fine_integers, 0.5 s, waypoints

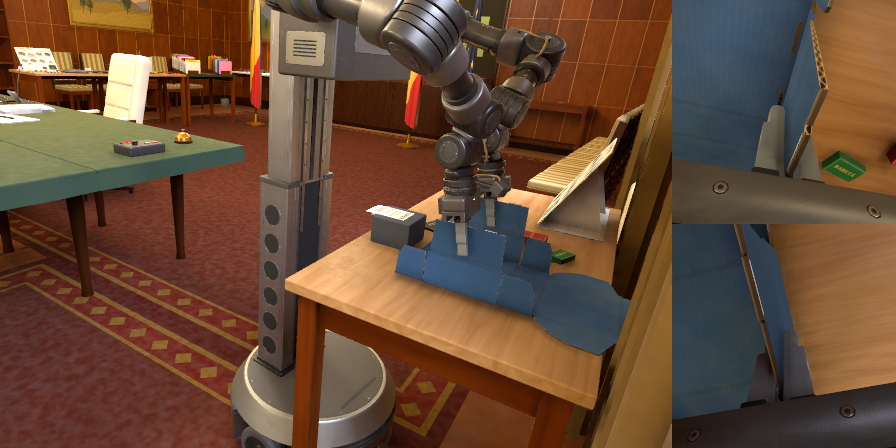R 478 -139 109, 20 2 -98, 10 -100 0, 2. L 455 95 108, 20 1 -98, -10 99 -1, 2. Base. Camera 781 -1012 469, -55 76 -35, 79 61 7
47777,-13853,10889,-31074,-1485,-3237,240,45486,9533,10777,-1491,29333,67,244,0,0,0

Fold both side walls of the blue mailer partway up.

47728,-13503,10905,-31094,-1542,-3236,17,45488,9042,10833,-1488,29332,61,77,-5,0,1
